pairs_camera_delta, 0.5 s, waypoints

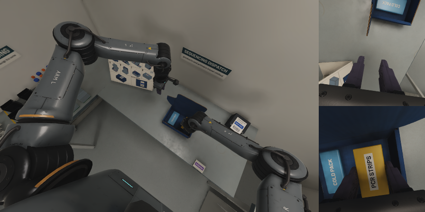R 209 136 798, 17 13 98, 85 49 -21, 55. L 9 -105 707, 0 39 92, -51 79 -33, 32. Base. Camera 1664, 0 -39 -92

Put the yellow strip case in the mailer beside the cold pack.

R: position x=+0 y=+20 z=+48 rotation rx=+0.1 ry=+0.1 rz=+0.2 grip=-3 | L: position x=+0 y=+0 z=+0 rotation rx=+0.0 ry=+0.0 rz=-0.1
